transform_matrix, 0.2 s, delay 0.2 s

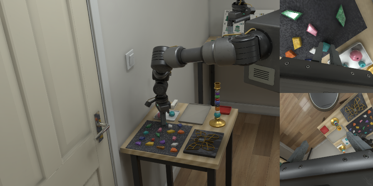R 316 -32 484, 0 0 -100, 0 100 0, 110. L 580 261 27, 0 0 -100, 90 -43 0, 20. Camera -698 1339 989, 73 -54 -42, -62 -78 -9
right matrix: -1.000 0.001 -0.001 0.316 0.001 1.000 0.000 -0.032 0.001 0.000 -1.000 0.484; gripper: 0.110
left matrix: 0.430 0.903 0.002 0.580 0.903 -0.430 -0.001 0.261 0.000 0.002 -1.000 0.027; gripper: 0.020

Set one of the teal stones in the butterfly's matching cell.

right matrix: -1.000 0.002 0.000 0.315 0.002 1.000 0.000 -0.032 0.000 0.000 -1.000 0.484
left matrix: 0.738 0.675 0.000 0.530 0.675 -0.738 0.004 0.250 0.003 -0.003 -1.000 0.054; gripper: 0.013
